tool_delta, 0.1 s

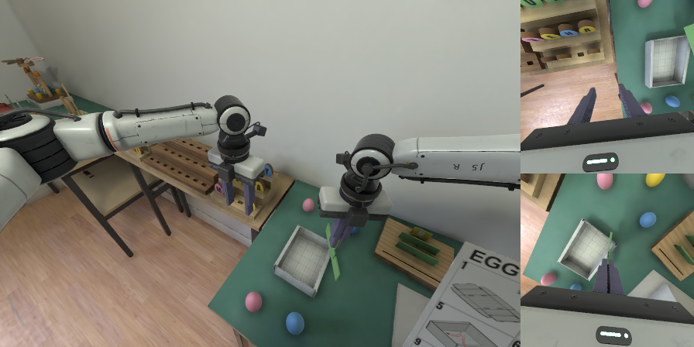R 190 451 271, 1 100 0, 100 -1 -8, 2. L -57 420 363, -1 100 0, 85 0 -53, 54. Base. Camera 568, 0 65 76, 100 0 0

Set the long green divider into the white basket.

R500454501501500522498 L500500500500500500500 B500500500
